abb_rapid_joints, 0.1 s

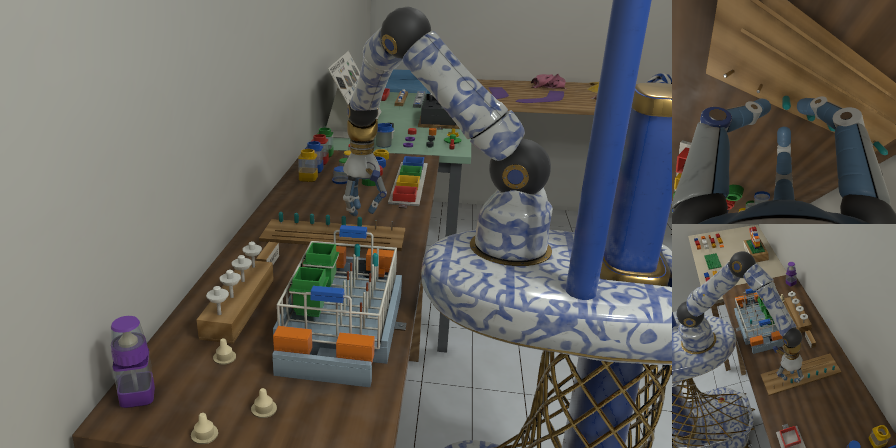R joints 9 41 -37 106 34 45 -67, 424 -271 68, 0 1 -100, 100 5 0, 36, tips 0 -26 146, 23 13 147, -23 13 147. Torso joints 583. Base. Camera 121 1182 686, 23 -88 -41, -97 -24 -1
MoveAbsJ [9.0,40.8,-36.5,106.0,34.3,45.0,-67.1], vmax, fine, tool0;
g_MoveTo 36.1;
Set_thumb [0.0,-26.0,146.4];
Set_index [22.6,12.8,146.9];
Set_middle [-22.5,13.2,146.7];
Set_torso [583.2];
Set_base [0.0,0.0,0.0];

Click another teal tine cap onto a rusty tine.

MoveAbsJ [9.0,41.9,-36.3,105.7,34.8,44.1,-66.5], vmax, fine, tool0;
g_MoveTo 29.5;
Set_thumb [0.0,-22.0,146.4];
Set_index [17.6,10.8,146.9];
Set_middle [-18.5,10.2,146.7];
Set_base [0.0,-0.1,0.0];
